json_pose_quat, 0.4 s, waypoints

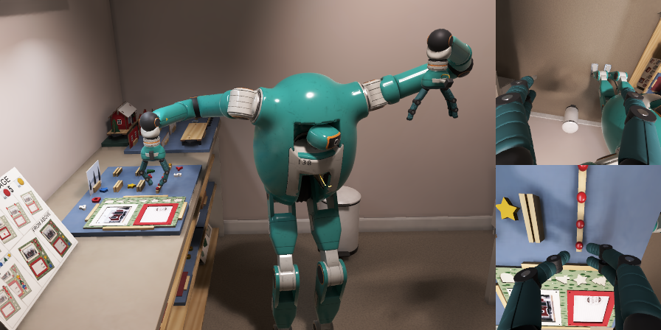R -15 -582 66, 0 0 -100, 7 100 0, 24, tips 0 -21 145, 12 20 147, -12 20 147. L 268 348 335, 0 0 -100, 0 -100 0, 126, tips 0 75 145, 12 -74 147, -12 -74 147. Base. Camera 1666 -434 745, -93 11 -35, 13 99 -3
{"right": {"position": [-0.015, -0.582, 0.066], "rotation": [0.000, -0.037, -0.999, 0.002], "gripper": 0.024, "thumb": [0.000, -0.021, 0.145], "index": [0.012, 0.020, 0.147], "middle": [-0.012, 0.020, 0.147]}, "left": {"position": [0.268, 0.348, 0.335], "rotation": [0.000, 1.000, 0.000, 0.000], "gripper": 0.126, "thumb": [0.000, 0.075, 0.145], "index": [0.012, -0.074, 0.147], "middle": [-0.012, -0.074, 0.147]}, "base": [0.000, 0.000, 0.000]}

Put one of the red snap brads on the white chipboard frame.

{"right": {"position": [-0.015, -0.581, 0.062], "rotation": [0.002, -0.037, -0.999, 0.002], "thumb": [0.000, -0.021, 0.146]}}
